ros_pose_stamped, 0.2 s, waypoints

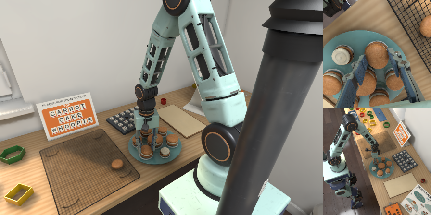R 395 16 61, 1 1 -100, 34 94 1, 50. Base. Camera -157 360 647, 69 -53 -50, -59 -80 3
pose: {position: {x: 0.3951, y: 0.0160, z: 0.0610}, orientation: {x: 0.174, y: 0.985, z: 0.004, w: 0.005}}
gripper: {position: 0.0499}
base: {forward: 0.0000, left: 0.0000, turn_left: 0.000}

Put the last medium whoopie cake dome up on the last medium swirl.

pose: {position: {x: 0.3951, y: 0.0163, z: 0.0605}, orientation: {x: 0.173, y: 0.985, z: 0.005, w: 0.005}}
gripper: {position: 0.0700}
base: {forward: 0.0001, left: 0.0002, turn_left: 0.000}
